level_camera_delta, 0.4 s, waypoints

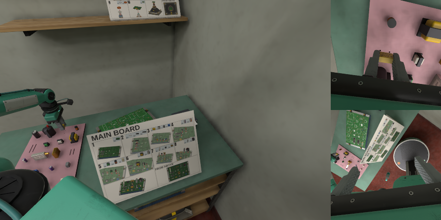R 120 -56 309, -13 98 15, 86 19 -48, 110. L -582 602 567, -1 100 0, 29 0 -96, 25. Base. Camera 1443, 0 65 76, 100 0 0

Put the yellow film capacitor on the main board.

R500500500 L587474504500450500491
